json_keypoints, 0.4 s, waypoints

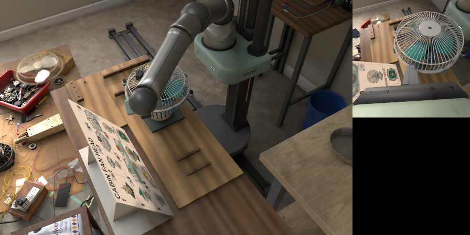R 543 309 1020, -18 -62 -76, -97 25 3, 0. Base. Camera 744 1024 1797, -27 -60 -76, -89 45 -4
{"arm": {"points": [564.6, 383.3, 1111.0, 552.4, 306.3, 1019.2, 533.0, 311.3, 1019.8]}, "base": [0.0, 0.0, 0.000]}

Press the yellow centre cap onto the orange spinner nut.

{"arm": {"points": [565.2, 389.0, 1119.6, 553.5, 312.5, 1027.2, 533.8, 317.6, 1027.8]}, "base": [0.0, 0.0, -0.001]}
